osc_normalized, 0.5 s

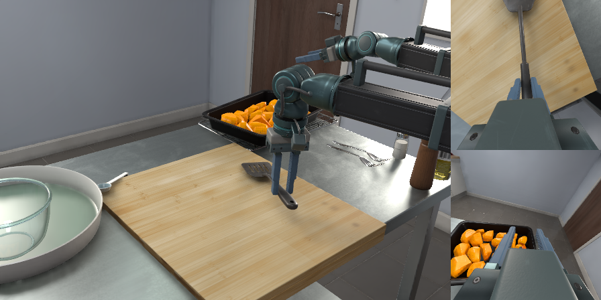R 578 -767 236, 66 -67 -35, -67 -73 15, 46. L 637 -236 82, 1 -3 -100, -96 -29 0, 21. Camera 686 668 599, 8 -90 -43, -99 -10 3

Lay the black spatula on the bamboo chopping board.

[0.000, 0.000, 0.000, 0.000, 0.000, 0.000, -0.14, 0.345, 0.270, 0.004, -0.041, -0.008, 0.261, 1.00]
